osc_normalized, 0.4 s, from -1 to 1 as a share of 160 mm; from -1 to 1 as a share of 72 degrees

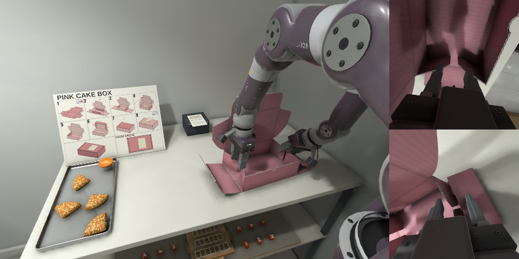R 544 -108 921, 60 8 -80, -19 -95 -23, 49. L 519 127 939, 0 0 -100, -100 -5 0, 46. Base. Camera 33 424 1418, 82 -22 -53, -26 -96 -1

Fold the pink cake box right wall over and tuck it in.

[0.036, 0.000, -0.089, -0.172, -0.067, 0.154, 0.09, 0.000, 0.000, 0.000, 0.000, 0.000, 0.000, 0.02, 0.000, 0.000, 0.000]
